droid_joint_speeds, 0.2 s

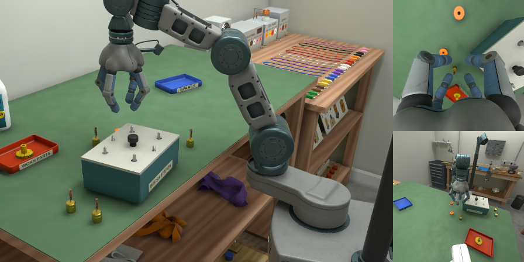R joints 21 -34 21 54 1 105 -70, 599 27 1184, 0 0 -100, 14 99 0, 47, tips 0 -33 157, 33 0 157, 0 33 157, -33 0 158. Torso joints 591. Base. Camera 150 1064 1653, 21 -87 -44, -97 -26 5

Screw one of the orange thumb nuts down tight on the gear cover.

[0.45, -0.34, 0.20, 0.21, 0.03, -0.40, -0.97, 0.71, 0.000, 0.000, 0.000, 0.000, 0.000, 0.000, 0.000, 0.000, 0.000, 0.000, 0.000, 0.000, 0.000, 0.000, 0.000, 0.00]
